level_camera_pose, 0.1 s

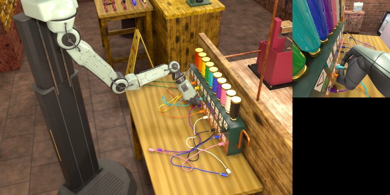R 245 1200 1495, 53 83 16, 11 12 -99, 2, tips 21 41 128, 25 69 131, 8 55 74, -14 52 66. Base. Camera 1331, -4 61 79, 100 6 0
R561800624553583516511512401002t500500500i500500500m500500500r500500500 B500500500

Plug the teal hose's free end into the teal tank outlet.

R561800624552584517512512401000t502509496i501491495m500499501r500500501
